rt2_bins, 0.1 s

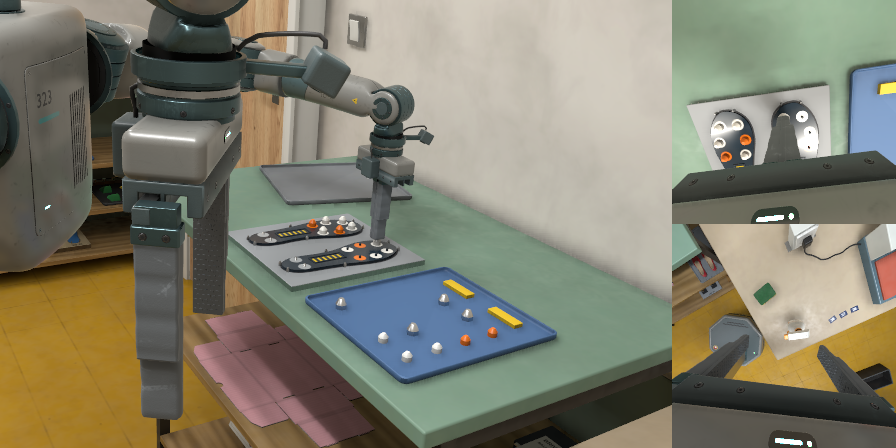R 394 -456 320, 0 0 -100, 0 -100 0, 128. L 552 502 43, -1 1 -100, 58 -82 -1, 0. Base. Camera 503 -921 595, -2 93 -36, 100 5 7

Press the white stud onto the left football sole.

0 128 128 128 128 128 128 0 128 128 128 128 128 128 255 128 128 128
